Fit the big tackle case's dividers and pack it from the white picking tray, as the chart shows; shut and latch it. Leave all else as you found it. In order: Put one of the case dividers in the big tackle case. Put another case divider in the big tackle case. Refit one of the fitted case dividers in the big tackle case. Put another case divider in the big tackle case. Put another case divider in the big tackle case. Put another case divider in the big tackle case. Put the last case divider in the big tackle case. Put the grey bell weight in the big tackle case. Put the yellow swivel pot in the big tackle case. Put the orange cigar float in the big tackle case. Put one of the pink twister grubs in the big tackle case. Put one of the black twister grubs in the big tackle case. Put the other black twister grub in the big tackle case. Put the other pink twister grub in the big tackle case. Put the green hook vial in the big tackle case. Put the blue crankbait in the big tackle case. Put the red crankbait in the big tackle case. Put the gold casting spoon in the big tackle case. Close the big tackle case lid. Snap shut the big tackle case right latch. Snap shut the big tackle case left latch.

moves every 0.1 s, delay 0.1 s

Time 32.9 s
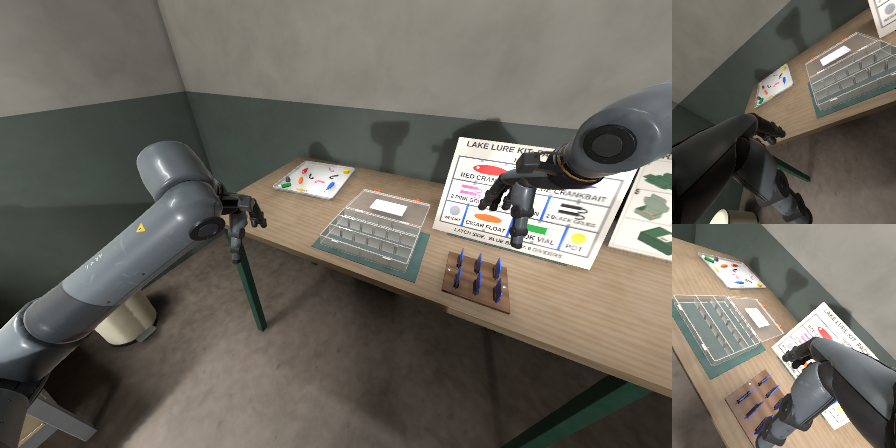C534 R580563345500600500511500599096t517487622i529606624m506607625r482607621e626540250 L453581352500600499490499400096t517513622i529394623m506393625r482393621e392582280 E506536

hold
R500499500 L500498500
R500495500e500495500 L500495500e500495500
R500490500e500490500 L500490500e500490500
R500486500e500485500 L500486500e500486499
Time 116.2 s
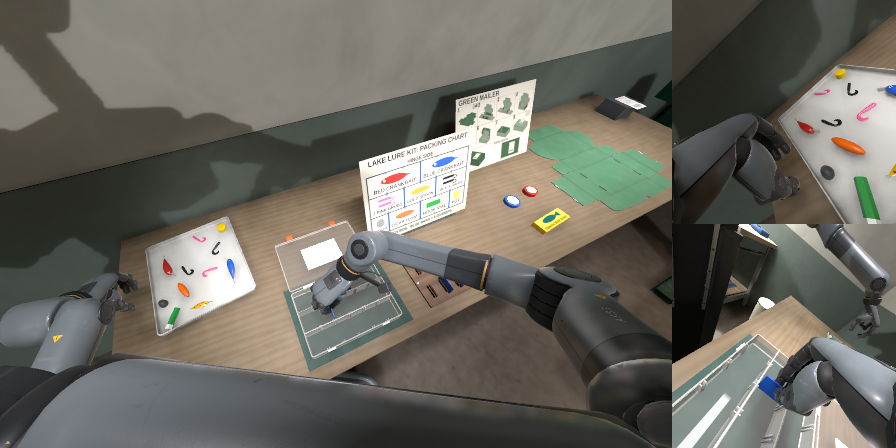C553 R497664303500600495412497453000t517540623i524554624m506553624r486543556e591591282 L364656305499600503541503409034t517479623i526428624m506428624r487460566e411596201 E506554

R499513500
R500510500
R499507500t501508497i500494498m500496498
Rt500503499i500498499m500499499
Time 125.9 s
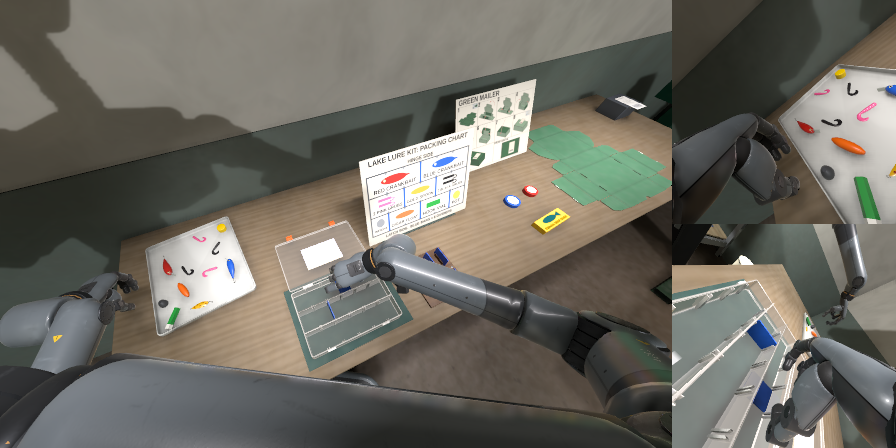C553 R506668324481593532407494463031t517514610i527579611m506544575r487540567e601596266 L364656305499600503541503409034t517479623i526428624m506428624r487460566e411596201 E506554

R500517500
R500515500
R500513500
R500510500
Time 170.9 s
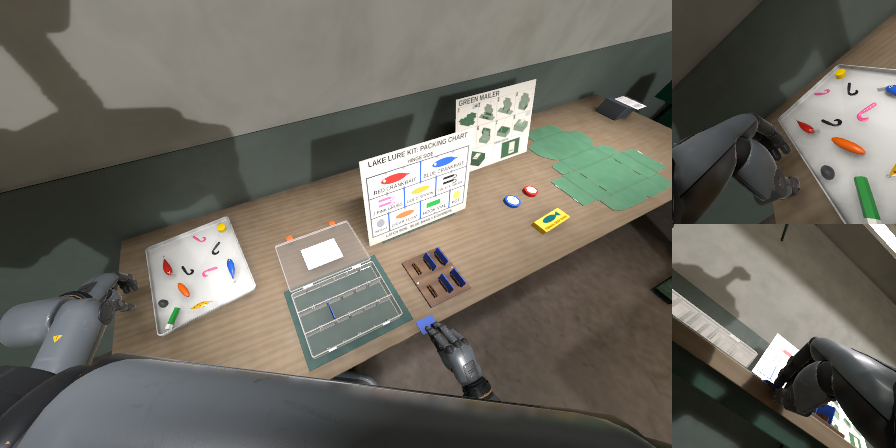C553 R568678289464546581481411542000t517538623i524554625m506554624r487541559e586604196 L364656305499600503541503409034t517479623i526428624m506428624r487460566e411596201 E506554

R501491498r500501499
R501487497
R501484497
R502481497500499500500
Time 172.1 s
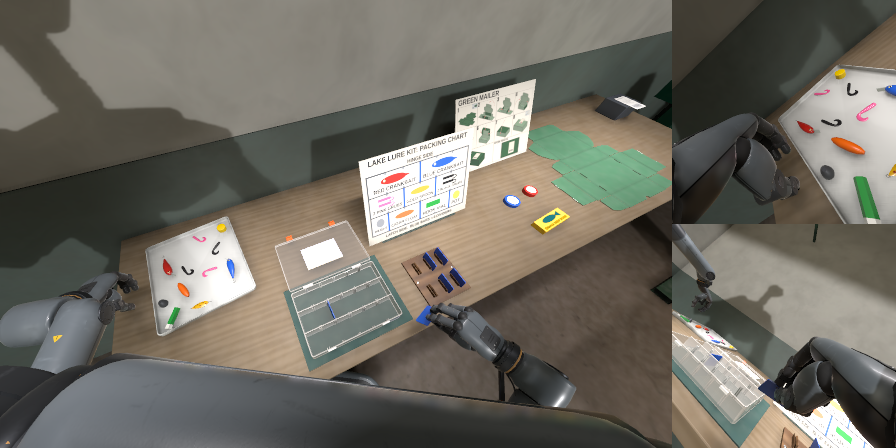C553 R559650292446570547448428546000t517540622i524553625m506554624r487542557e613578196 L364655305498600503541504409034t517479623i526428624m506428624r487460566e411596201 E506554

R460497522492473485500e526492573
R460498522493473484500e514501574
R460498522494472483500e503508575
R459499521496472483500e494511575
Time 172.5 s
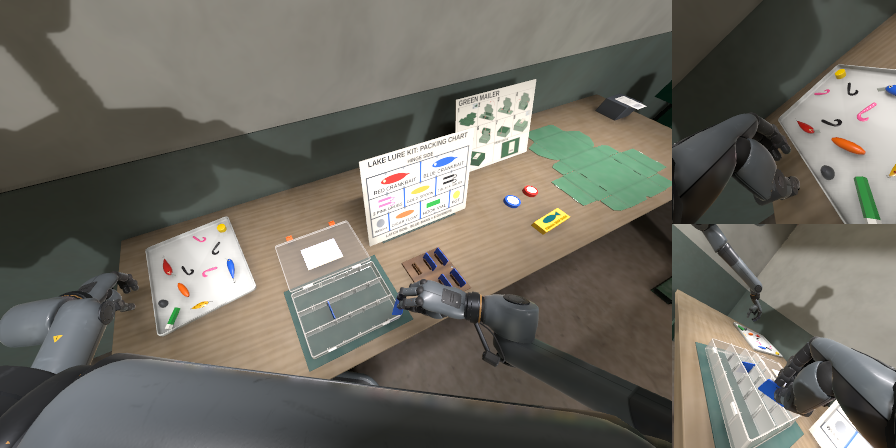C553 R542649301451586517419449527000t517540622i524553625m506554624r487542557e624575225 L364656305498600503541503409034t517479623i526428624m506428624r487460566e411596201 E506554

R457499521498473482500e486508579
R457499521499473482500t501512496i499490496r500501499e477504581
R457498521501472482500
R458499520503473482500
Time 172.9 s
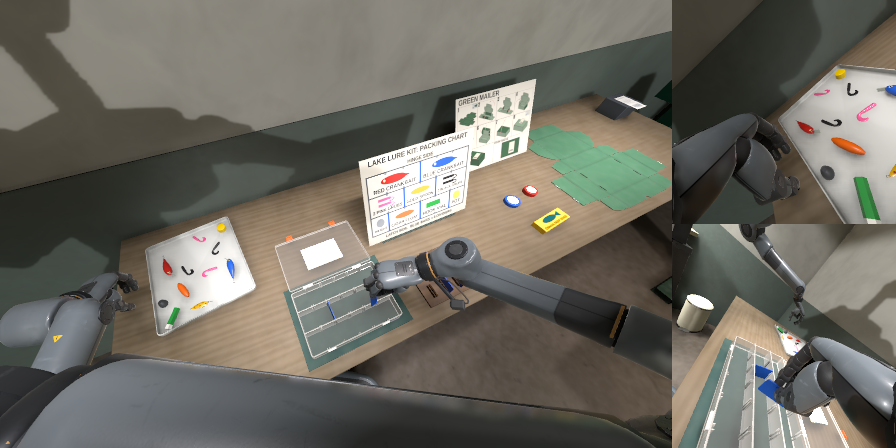C553 R525649309472596498404472493000t517540622i524553625m506554624r486542557e618578258 L364655305498600503541503409034t517479623i526428624m506428624r487460566e411596201 E506554

R459500519504477485500
R460501517504482489500
R468505513502490494500
R477508510
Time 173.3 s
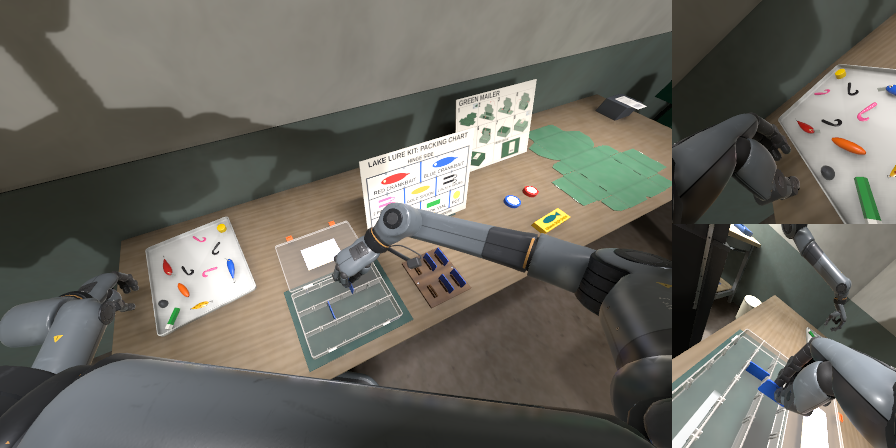C553 R508650317495600497409494460000t516540623i524553625m506554624r486543556e600578285 L364656305498600503541503409034t517479623i526428624m506428624r487460566e412596201 E506554

R489511506501500500500
R497511502
R500509500
R500506499
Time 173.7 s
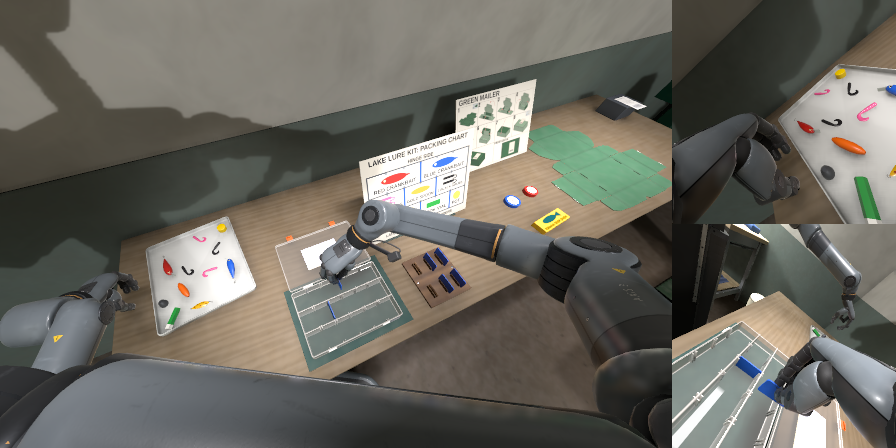C553 R502654320497600498410497457000t516540623i524553625m506554624r486543556e592580289 L364656305499600503541503409034t517479623i526428624m506428624r487460566e411596201 E506554

R500503500
hold
hold
hold
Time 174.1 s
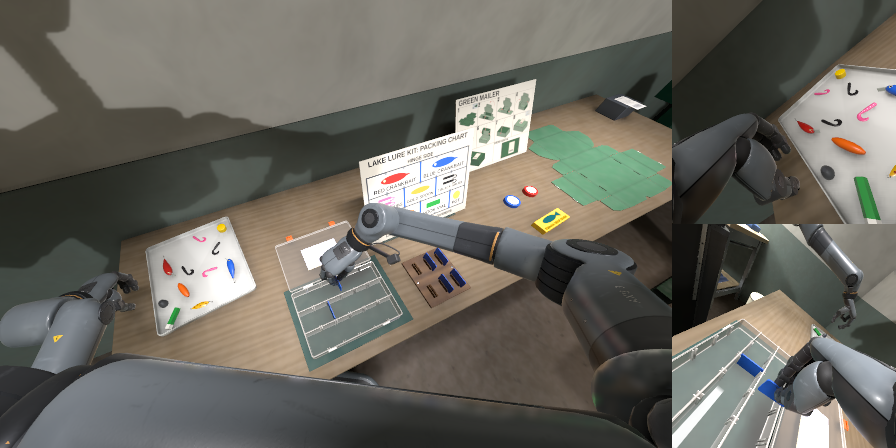C553 R502656320497600498410497457000t516540623i524553625m506554624r486543556e592581289 L364656305499600503541503409034t517479623i526428624m506428624r487460566e411596201 E506554

R501506500499502501500
R501511500499503502500
R500512500499502502500
R500510501
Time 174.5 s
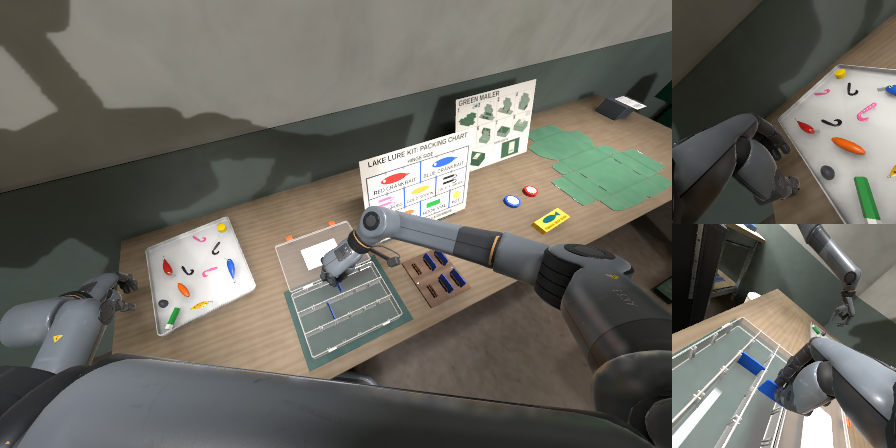C553 R502659320495600497409495460000t516540623i524553625m506554624r486543556e592583288 L364656305499600503541503409034t517479623i526428624m506428624r487460566e411596201 E506554

R500508500
R500507500
R500505500
hold
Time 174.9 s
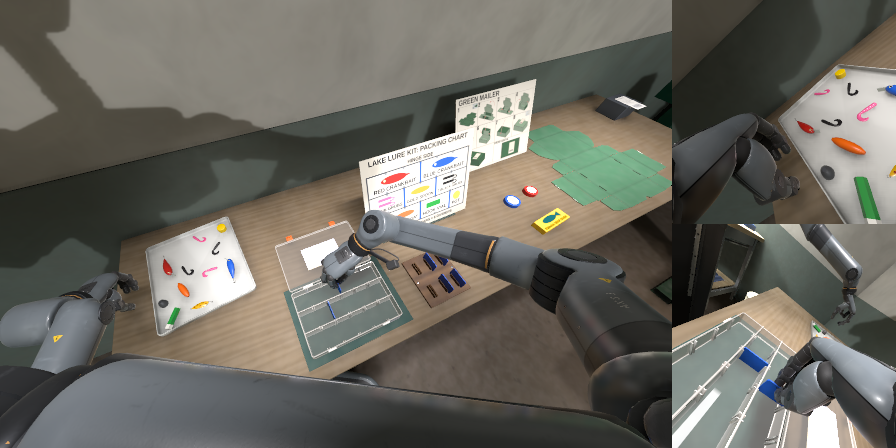C553 R502662320495600497409494460000t516540623i524553625m506554624r486543556e591585287 L364656305499600503541503409034t517479623i526428624m506428624r487460566e411596201 E506554

hold
hold
R500506500
R500512499
R500515499
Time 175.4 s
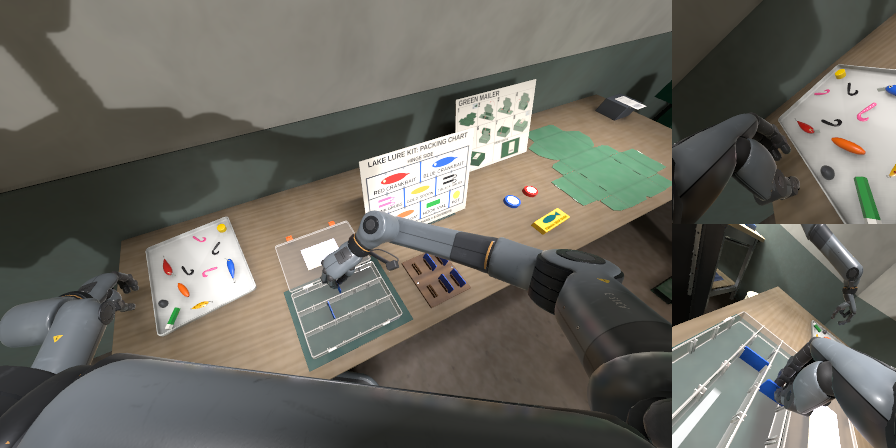C553 R502663320495600497409494460000t516540623i524553625m506554624r486543556e590586287 L364656305499600503541503409034t517479623i526428624m506428624r487460566e411596201 E506554

R499513500
R499510500
R500506500t502509497i499493498m500495498
Rt501503499i500498499m500499499
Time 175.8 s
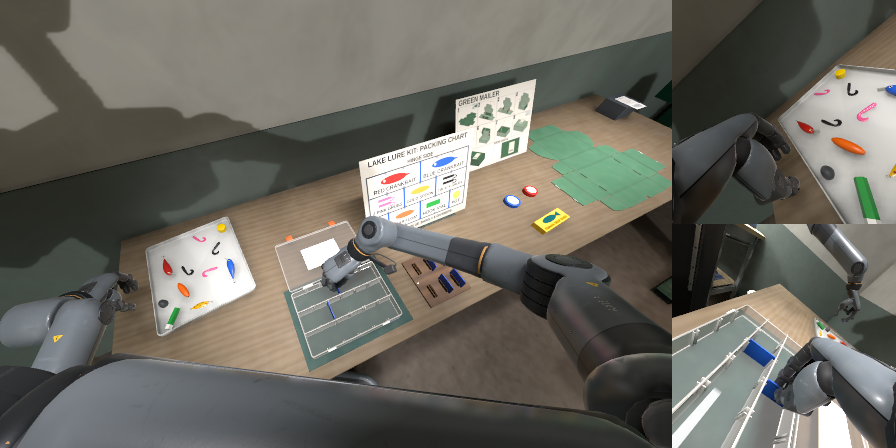C553 R502668320495600497409494460000t516540623i524553624m506553624r486543556e588588287 L364656305498600503541503409034t517479623i526428624m506428624r487460566e411596201 E506554

Rt500499500i500501500m500501500
Rt500499500i500502500m500502500
R500502500t500499500i500502500m500503500
Rt500498500i500503500m500503500
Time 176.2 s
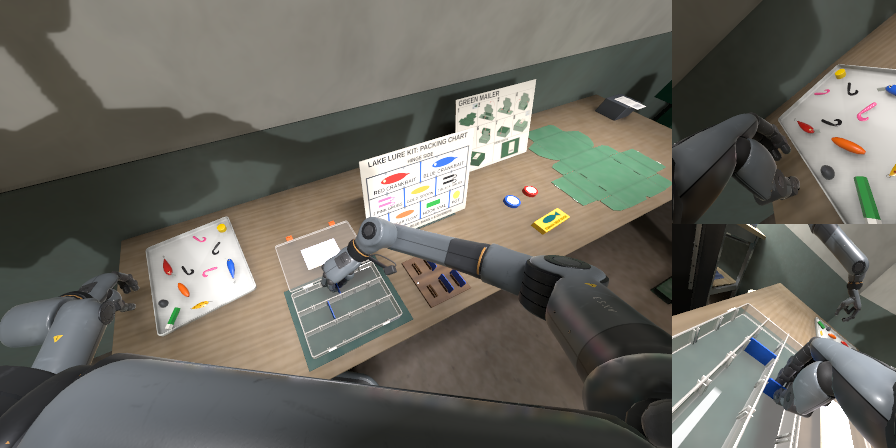C553 R502669320495600497409494460000t516538623i524554625m506555624r486543556e588588286 L364656305499600503541503409034t517479623i526428624m506428624r487460566e411596201 E506554

R500499499t500495500i501507500m500505501r500499502
Rt500494500m500505501r500499505
Rt500496501r500499505
Rm500502500r500499505
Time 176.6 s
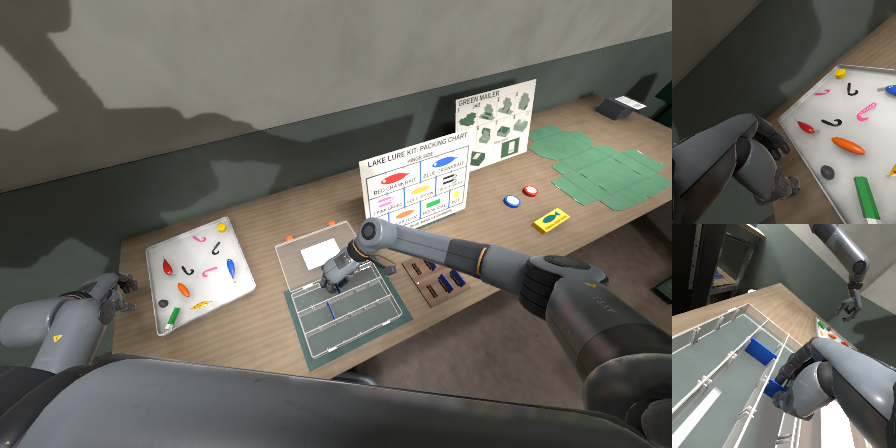C553 R502669320495600497409494460010t516533623i525560625m506560624r487542558e588588286 L364656305499600503541503409034t517479623i526428624m506428624r487460566e411596201 E506554

R500499500m500501500r500499505
R500492500r500499505
R501484500t501500500
R507476500500500499500
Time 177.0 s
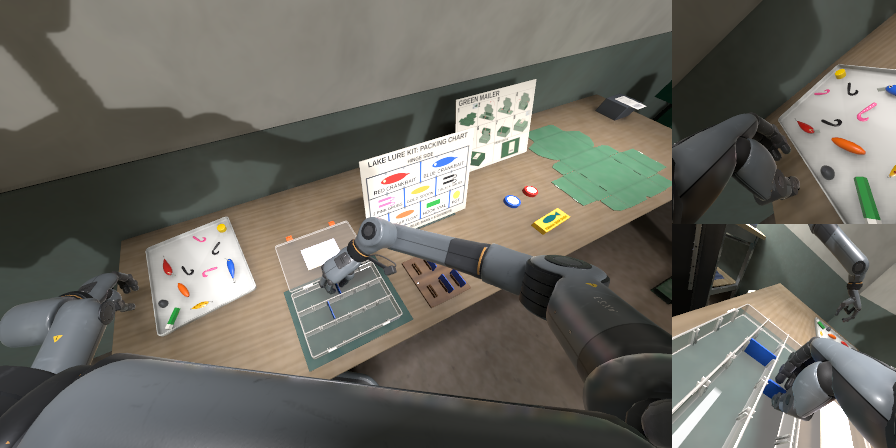C553 R502668320495600497409494460014t516532624i525562625m506562624r487541565e589588286 L364656305499600503541503409034t517479623i526428624m506428624r487460566e411596201 E506554

R515472500
R531478501
R546488502500500499500
R555497502
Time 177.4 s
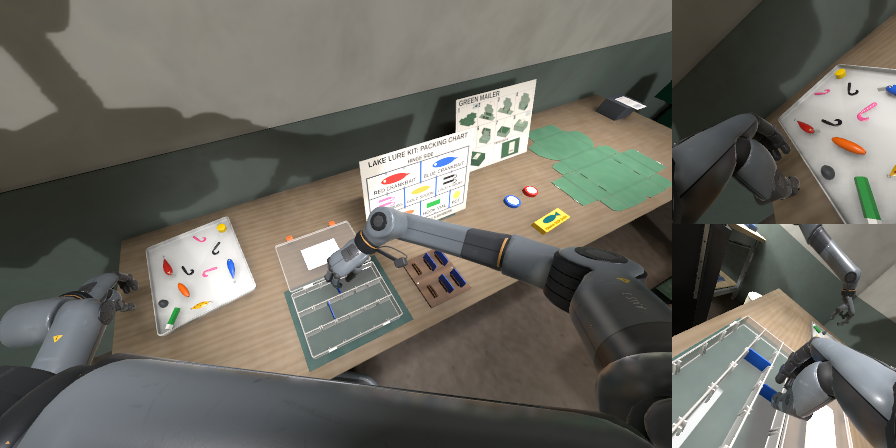C553 R509658320496600497409495460014t517532624i525562625m506562624r487541566e597582286 L364656305499600503541503409034t517479623i526428624m506428624r487460566e412596201 E506554

R556501502500500499500
R556503502
R555504502501499499500
R555504502
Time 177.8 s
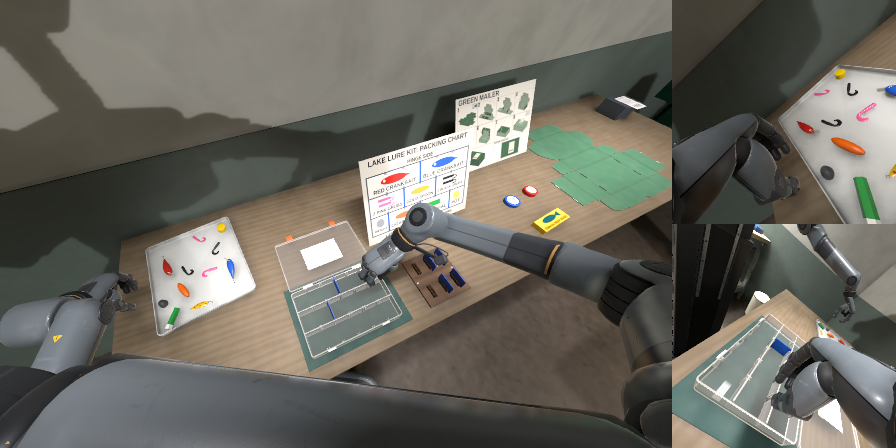C553 R532657321497600498408496460014t517532624i525562625m506562624r487541566e608577277 L364656305499600503541503409034t517479623i526428624m506428624r487460566e411596201 E506554

R556503502500500499500
R557504502500500498500
R556503502
R552503502
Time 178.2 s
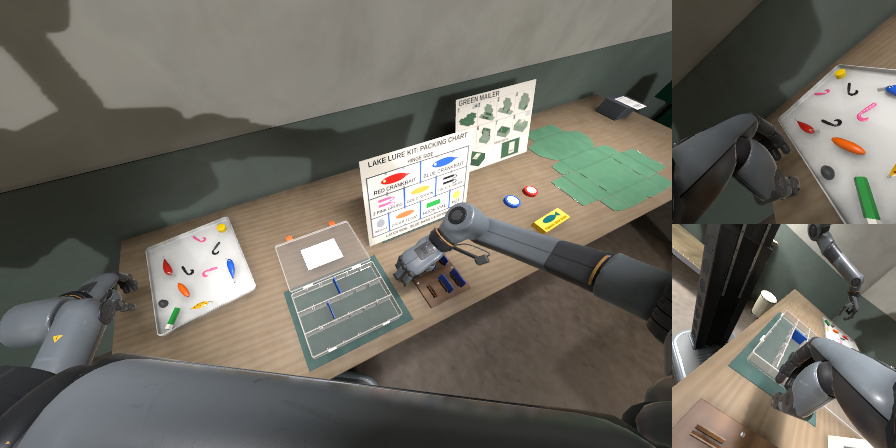C553 R557659322498600499409498459014t517532624i525562625m506562624r487541566e616572269 L364656305499600503541503409034t517479623i526428624m506428624r487460566e411596201 E506554

R547503502501500499500
R539503502
R531502501
R523502501500500499500
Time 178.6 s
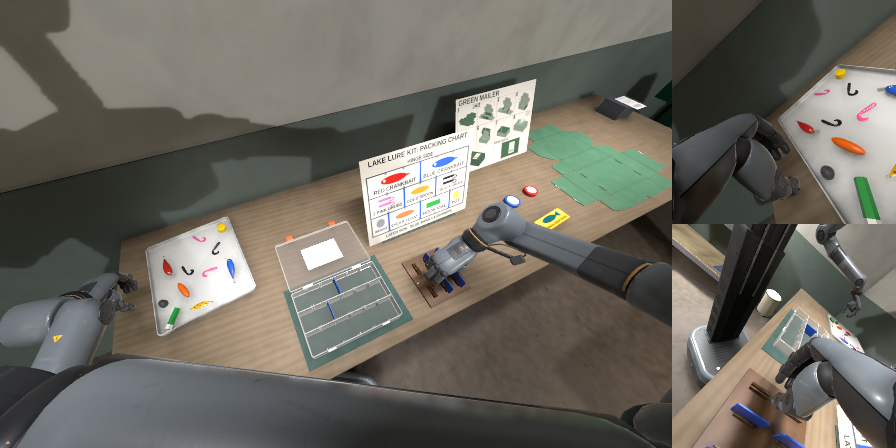C553 R577660323499600500409499459014t517532624i525562625m506562624r487541566e619570264 L364656305499600503541503409034t517479623i526428624m506428624r487460566e411596201 E506554

R516501500
R507501500500500499500
R502500500
hold
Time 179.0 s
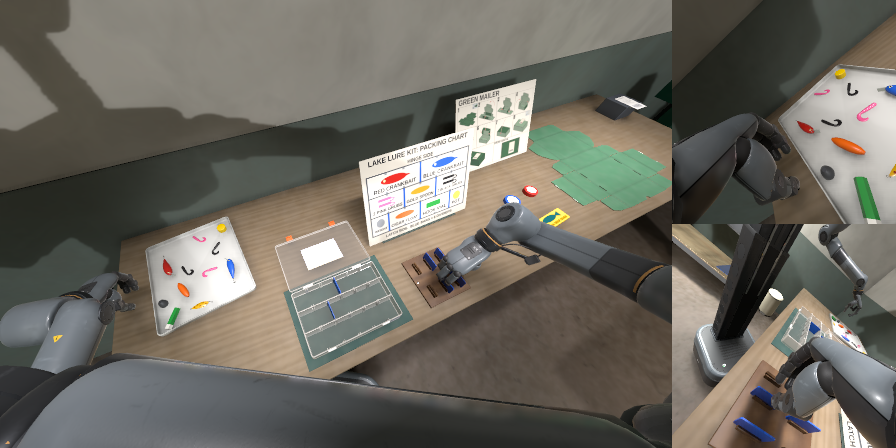C553 R584660323500600500409500459014t517532624i525562625m506562624r487541566e620569263 L364656305499600503541503409034t517479623i526428624m506428624r487460566e411596201 E506554

hold
R500507500t500501500i500499500m500499500
R500513499
R500515499
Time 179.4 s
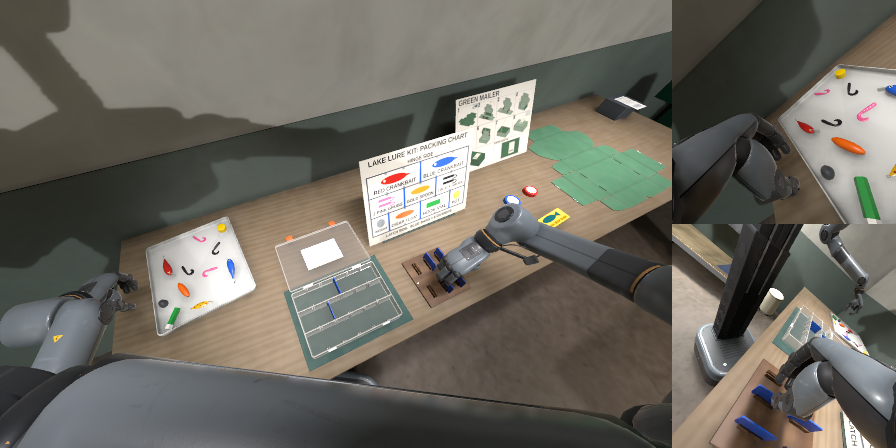C553 R585662323500600500409500459013t517532624i525561625m506561624r487541566e620570264 L364656305499600503541503409034t517479623i526428624m506428624r487460566e411596201 E506554

R500513500
R500510500
R500507500
hold
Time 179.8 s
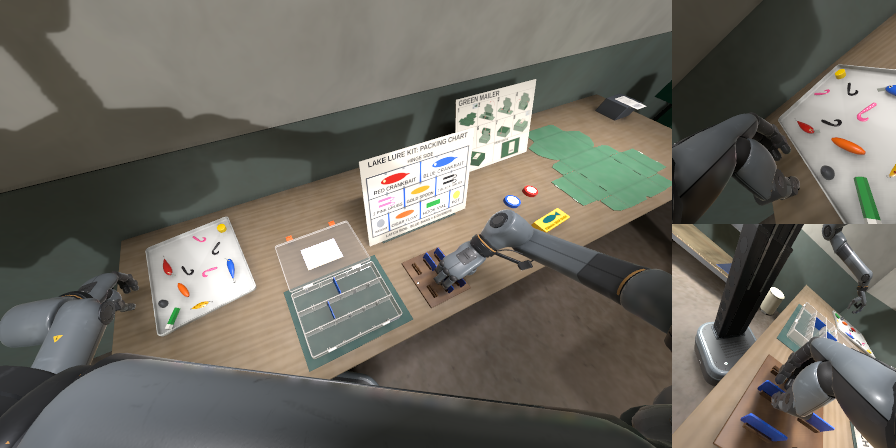C553 R585667323500600500409500459012t517532624i525561625m506561624r487541566e618573265 L364656305499600503541503409034t517479623i526428624m506428624r487460566e411596201 E506554

R500501500
Rt500503500i500497500m500498500
Rt500506500i500495500m500495500
Ri500495500
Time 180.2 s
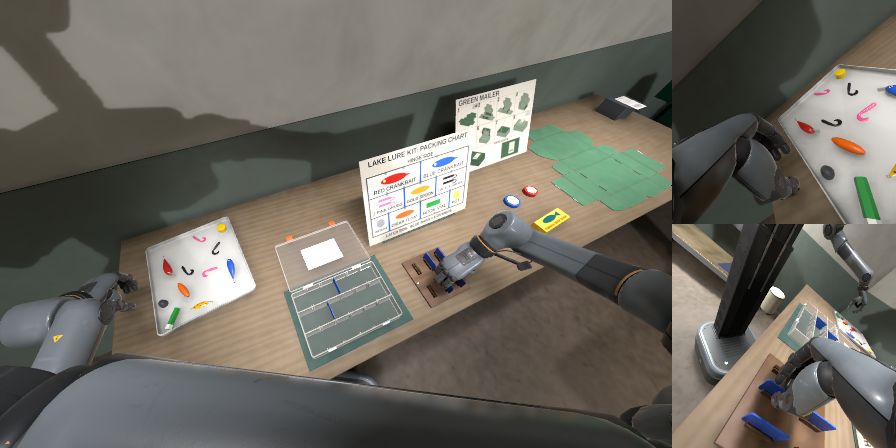C553 R585668323500600500409500459009t517534624i525560625m506560624r487541566e617574265 L364656305499600503541503409034t517479623i526428624m506428624r487460566e411596201 E506554

Rt500506500i499495500m500495500
Rt500505500i499495500m500495500
Rt500503500i500497500m500497500
Rt500507497i500497498m500498498
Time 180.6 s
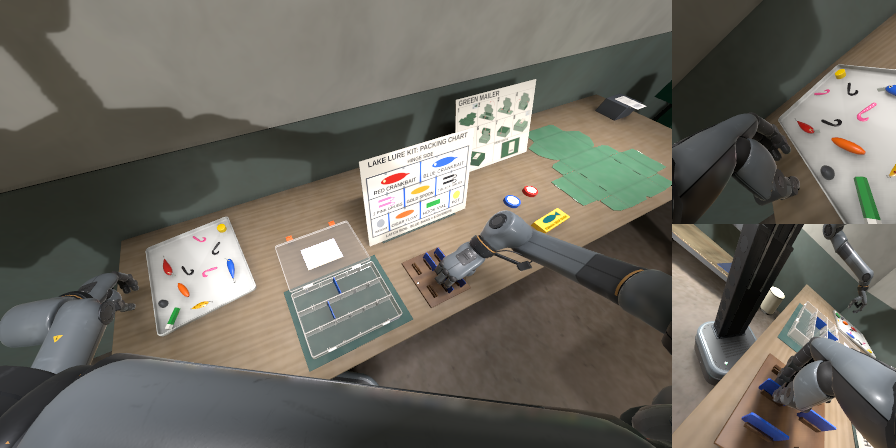C553 R585668323500600500409500459000t517539625i524554625m506554625r487541566e618574265 L364656305499600503541503409034t517479623i526428624m506428624r487460566e411596201 E506554

Rt501513495i500495497m500496497r500500497
Rt502517493i499493496m500494496
R500499500t502515494r500500497
R499493500i499492497r500500497
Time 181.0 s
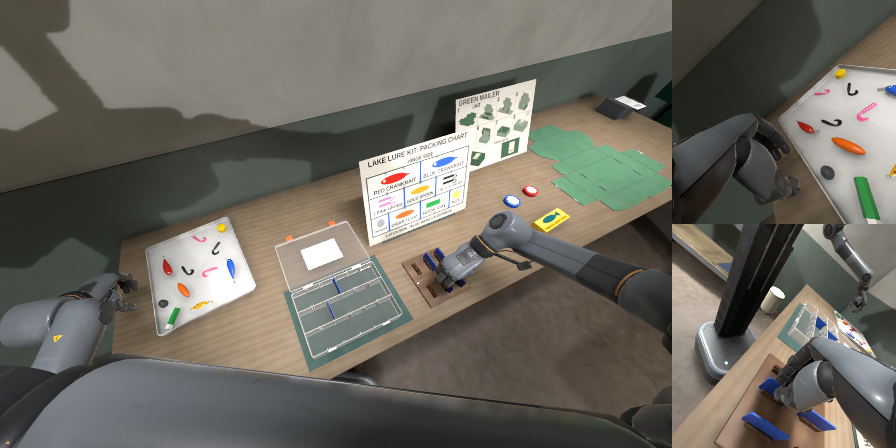C553 R585668323500600500409500459000t517541623i524554624m506554624r487541564e617574265 L364656305499600503541503409034t517479623i526428624m506428624r487460566e411596201 E506554

R499486500r500500497
R495478499r500500497
R489473498
R476473496499499501500i499491497r500501497
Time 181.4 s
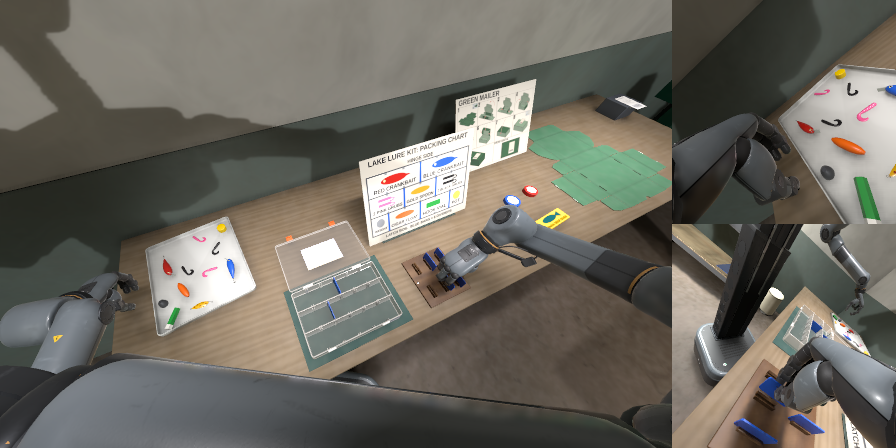C553 R583661322500600500409500459000t517541623i524555624m506554624r487541560e619571264 L364656305499600503541503409034t517479623i526428624m506428624r487460566e411596201 E506554

R464477493
R456483492499499501500
R453488492499499502500r500501498
R451493491499499502500
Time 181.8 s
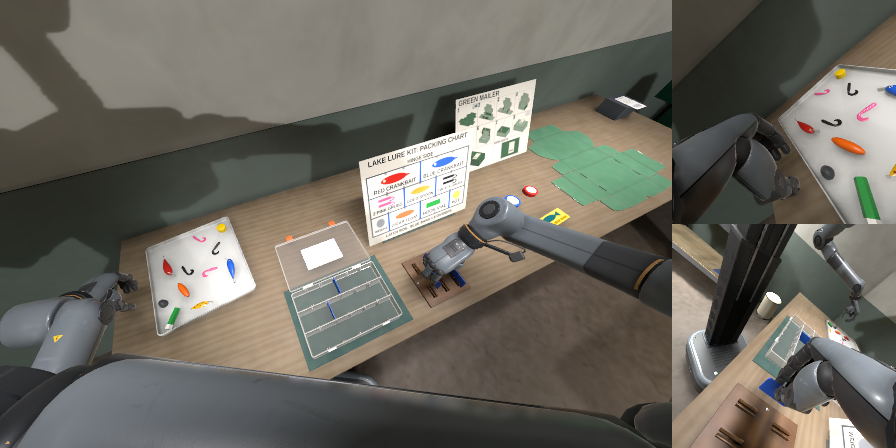C553 R567652320499600499409499458000t517541623i524554625m506554624r487542558e621566264 L364656305499600503541503409034t517479623i526428624m506428624r487460566e411596201 E506554

R450496491499499502500
R450498491499499502500
R449499492499499502500
R450499491499499502500
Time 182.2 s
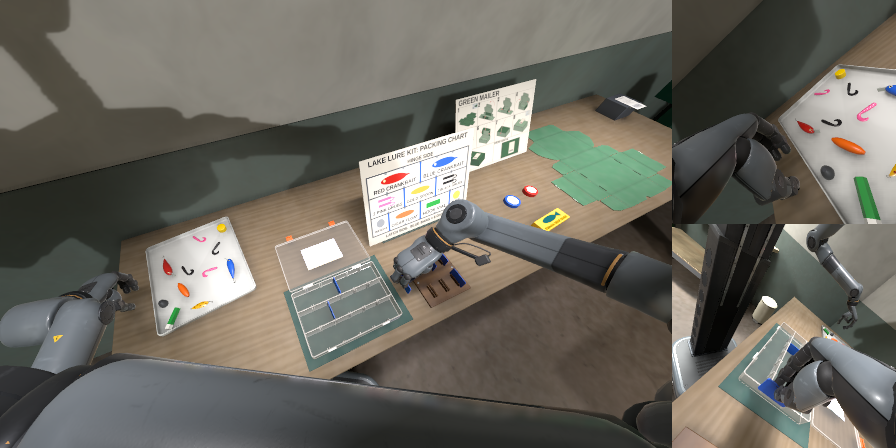C553 R545650316497600498410496457000t517541623i524554625m506554624r486542556e618570268 L364656305498600503541503409034t517479623i526428624m506428624r487460566e411596201 E506554

R452500491499499502500
R457501493
R463502493500499502500
R470505495
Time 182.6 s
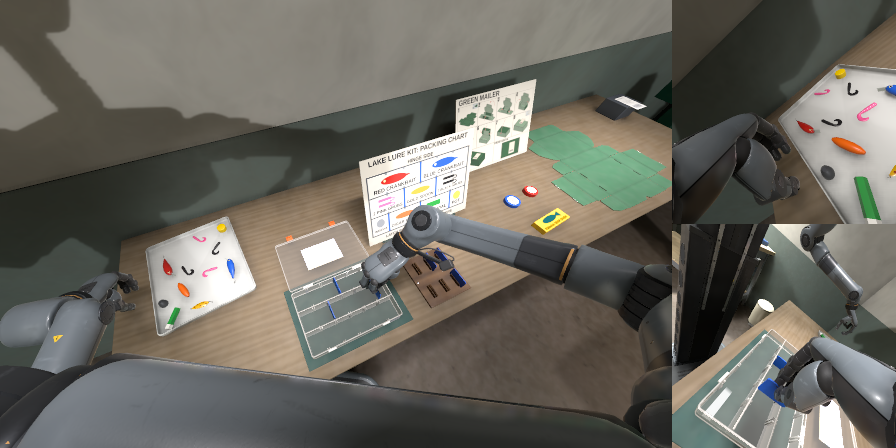C553 R526651313495600496411494456000t517541623i524554625m506554624r486542556e611575275 L364656305498600503541503409034t517479623i526428624m506428624r487460566e411596201 E506554

R479509496
R489511498
R497512499
R500509500
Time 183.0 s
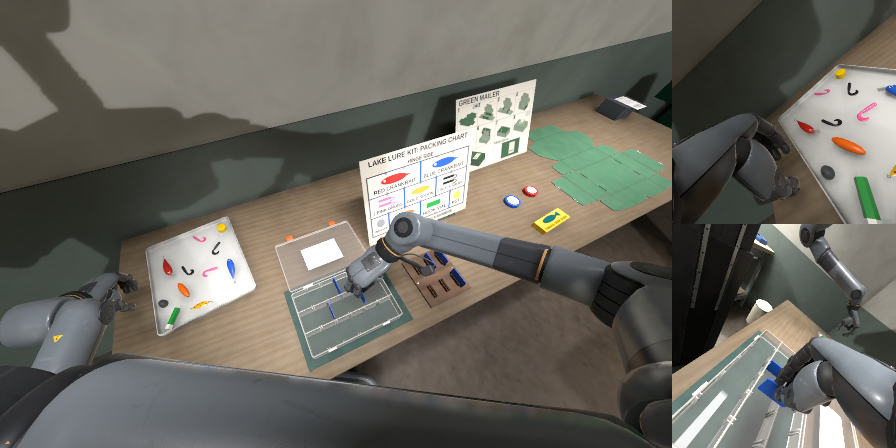C553 R518655311494600497411493455000t517541623i524554625m506554624r486542556e606579278 L364656305499600503541503409034t517479623i526428624m506428624r487460566e411596201 E506554

R500506500
R500503500
hold
R500500500
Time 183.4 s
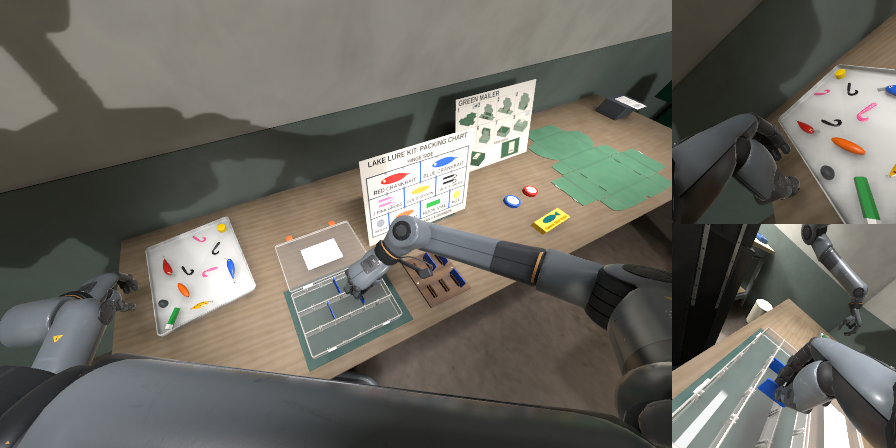C553 R518657311494600497411493455000t517541623i524554625m506554624r486542556e605580278 L364656305499600503541503409034t517479623i526428624m506428624r487460566e411596201 E506554

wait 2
R501502500500502499500
R501505500500503499500
R500508499500502500500
R500509499
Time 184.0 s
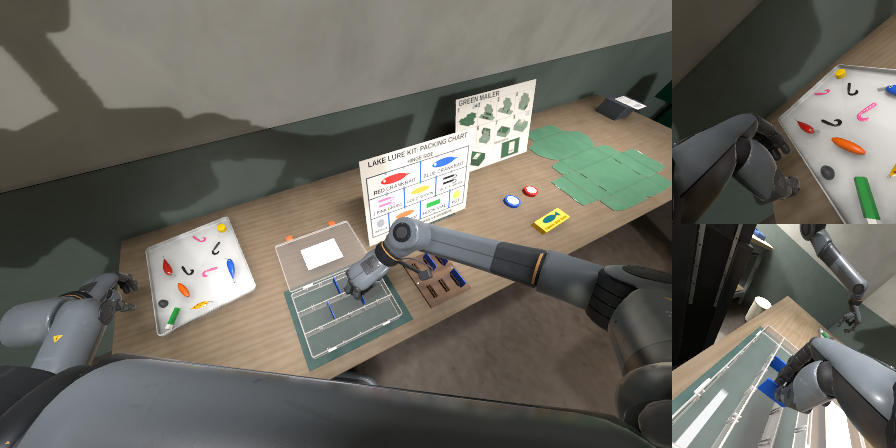C553 R518658311495600497410494457000t517541623i524554625m506554624r486542556e605581278 L364656305499600503541503409034t517479623i526428624m506428624r487460566e411596201 E506554

R500509500
R500507500
R500504500
hold
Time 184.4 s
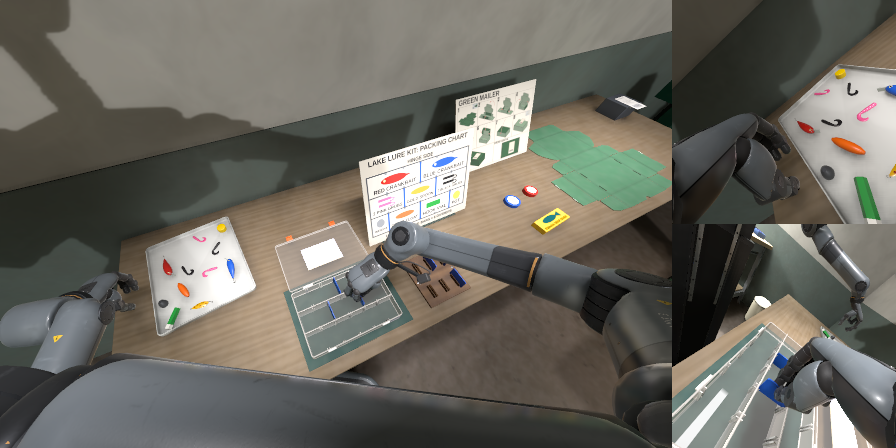C553 R518662311494600497410493458000t517541623i524554625m506554624r486542556e604582277 L364656305499600503541503409034t517479623i526428624m506428624r487460566e411596201 E506554

hold
R500500500
R500501500
R500506500
R500511500
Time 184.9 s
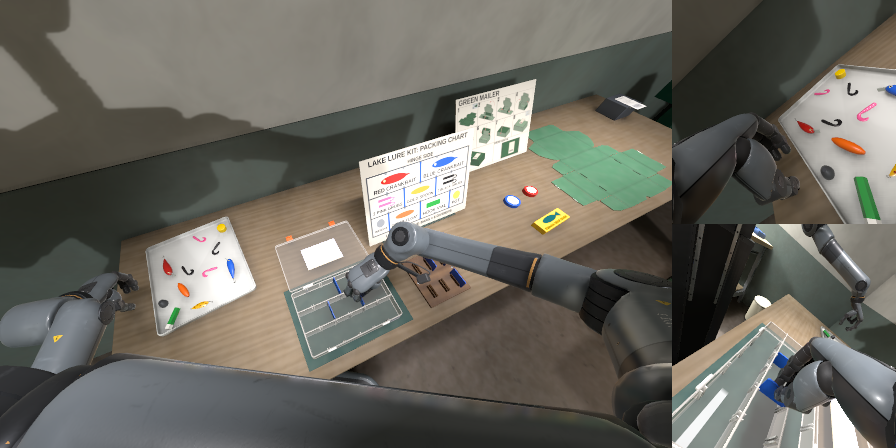C553 R518662311494600497410493458000t517541623i524554625m506554624r486542556e604583277 L364656305499600503541503409034t517479623i526428624m506428624r487460566e411596201 E506554

R500513500t503514495i499491496
R500513500
R500511500
R500507500t502511496i499493497m500495498
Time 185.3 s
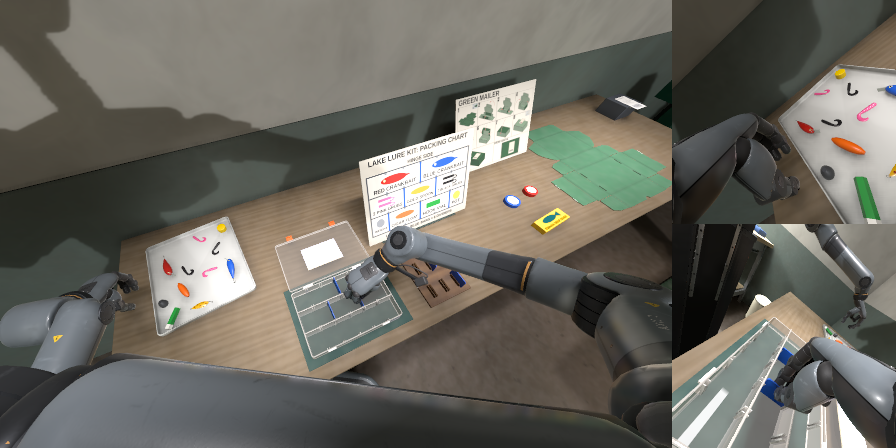C553 R518667311494600497410493458000t517541623i524554624m506554624r486542556e602585277 L364656305498600503541503409034t517479623i526428624m506428624r487460566e411596201 E506554

R500504500t501504499i500498500m500499500
Rt500499500i500501500m500501500
R500503500t500499500i500501500m500502500
Rt500498500i500502500m500502500
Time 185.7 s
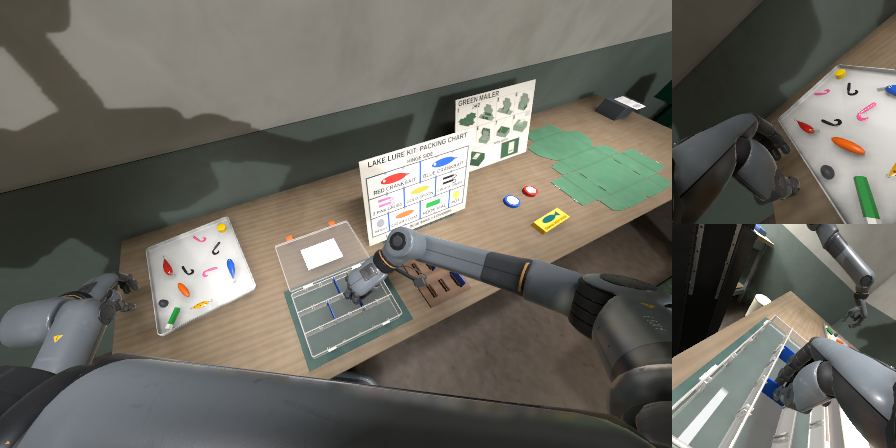C553 R518668312494600497410493458000t517540623i524555625m506555624r486542556e602586277 L364656305499600503541504409034t517479623i526428624m506428624r487460566e411596201 E506554

Rt500498500i500503500m500503500
Rt500494500i501506500m500506500r500499502
Rt500494500m500505500r500499505
Rr500499505
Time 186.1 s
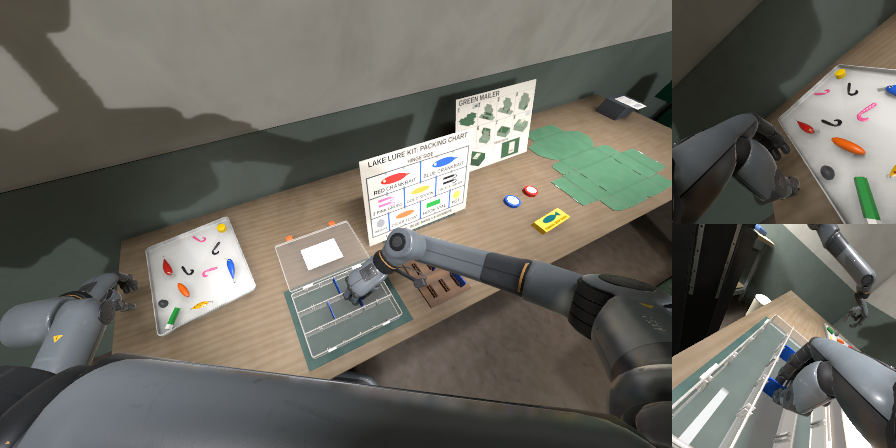C553 R518669311494600497410493458005t517537624i525558625m506559624r487542557e602586277 L364656305499600503541503409034t517479623i526428624m506428624r487460566e411596201 E506554

R500499500m500501501r500499506
R500492500r500499505
R501484500r500499504
R505477503r500500503
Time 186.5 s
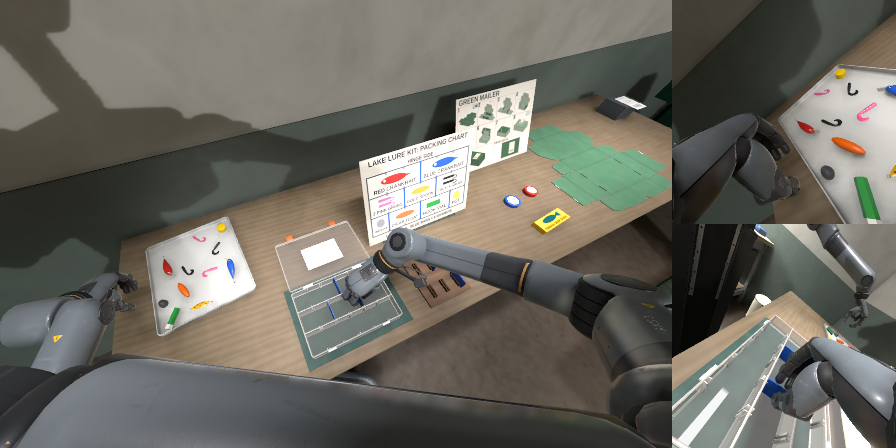C553 R518668311494600497410493458013t517532623i525562625m506562625r487541564e602585277 L364656305499600503541503409034t517479623i526428624m506428624r487460566e411596201 E506554

R512474506500500499500
R525479513
R538488519501500499500
R545498523501501499500
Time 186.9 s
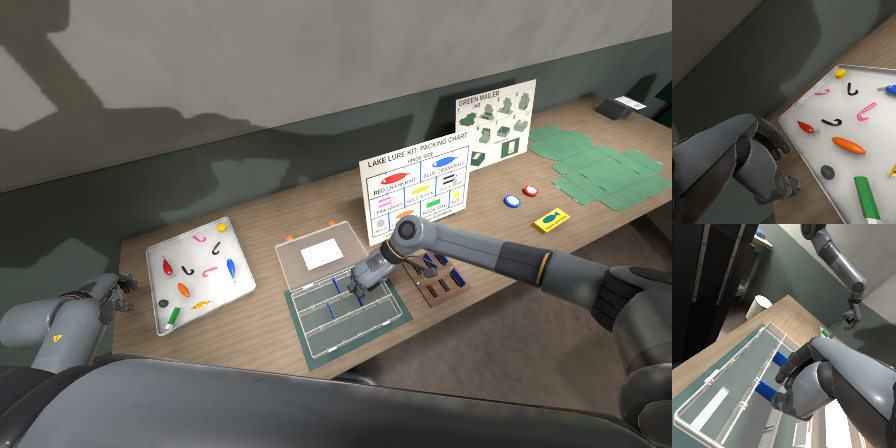C553 R524658314495600497410494458013t517532623i525562625m506562625r487540567e607579277 L364656305499600503541503409034t517479623i526428624m506428624r487460566e411596201 E506554

R547502525500501498500
R547504524500500498500
R547504525
R547505524501500498500
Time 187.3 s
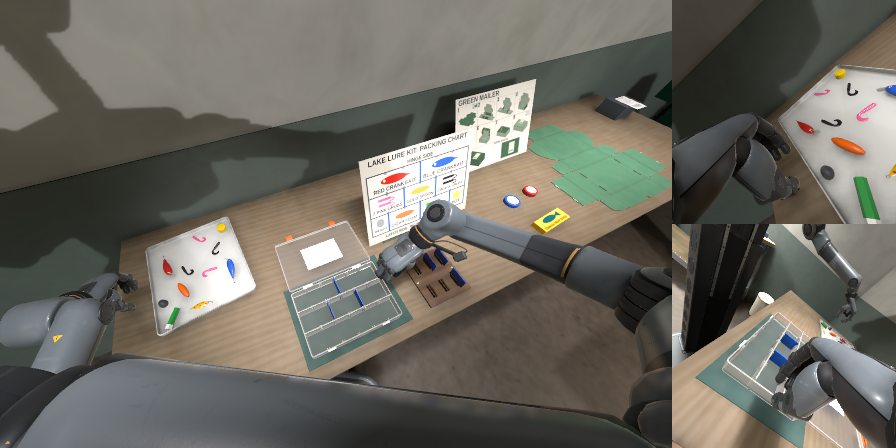C553 R543657324497600498409496458013t517532623i525562625m506562625r487541567e611576275 L364656305498600503541503409034t517479623i526428624m506428624r487460566e411596201 E506554

R546504523
R542503522501501498500
R537503520
R531503517
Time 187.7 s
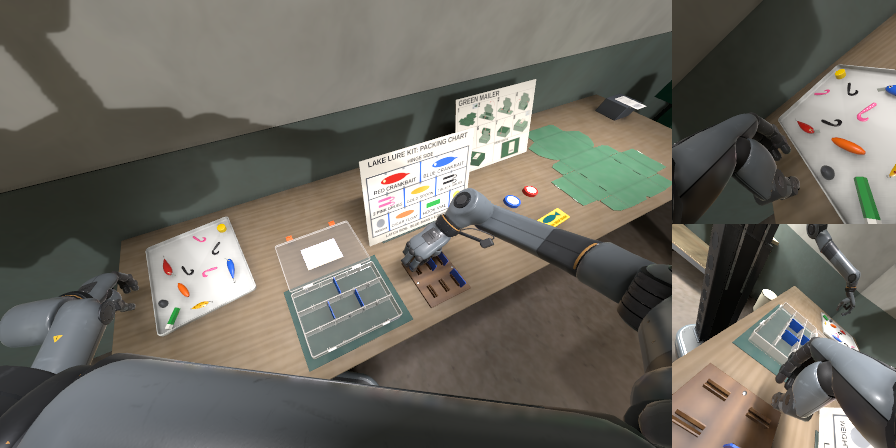C553 R563659334499600499409498459013t517532623i525562625m506562625r487541567e611575275 L364656305499600503541503409034t517479623i526428624m506428624r487460566e411596201 E506554

R526502514501500499500
R519502510
R513501506
R507500503
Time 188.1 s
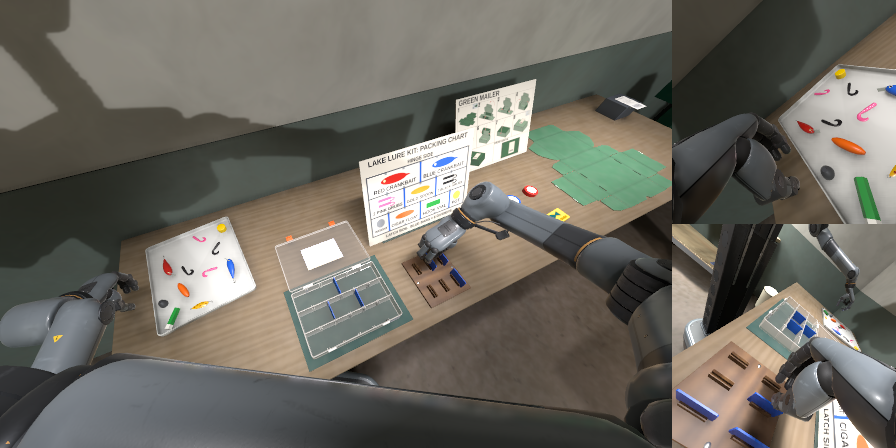C553 R575660340499600500409499459013t517532623i525562625m506562625r487541567e609575278 L364656305499600503541503409034t517479623i526428624m506428624r487460566e411596201 E506554

R502500501500500499500
hold
hold
R500506500m500499500
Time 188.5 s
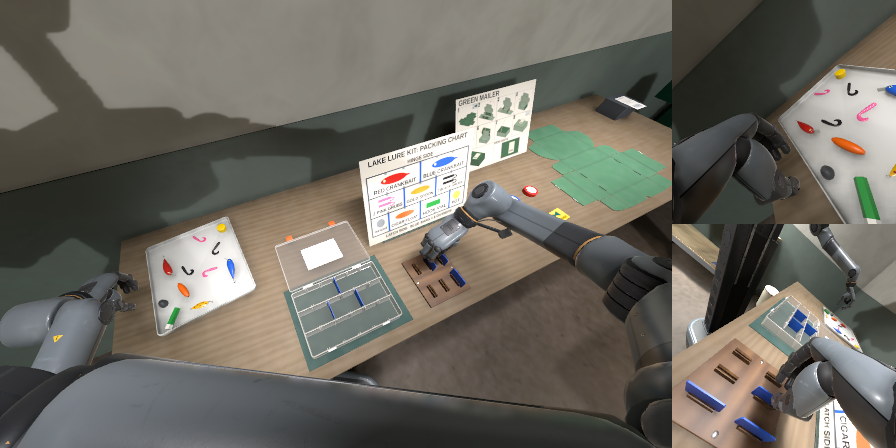C553 R576660341500600500409500459013t517532623i525562625m506562625r487541567e608575278 L364656305499600503541503409034t517479623i526428624m506428624r487460566e411596201 E506554

R501512500i500499500
R500514500
R500512500
R500510500
